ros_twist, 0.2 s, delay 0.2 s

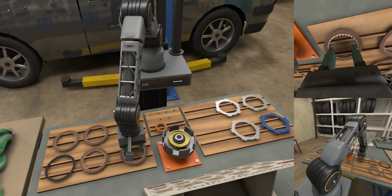R 540 -133 38, 1 1 -100, 10 -100 -1, 45. Base. Camera 1009 -102 673, -77 5 -64, 11 99 -5

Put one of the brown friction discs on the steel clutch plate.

twist: {linear: {x: -0.003, y: -0.002, z: -0.036}, angular: {x: 0.00, y: 0.00, z: 0.00}}
gripper: {position: 0.045}
cmd_vel: {linear: {x: 0.000, y: 0.000}, angular: {z: 0.00}}
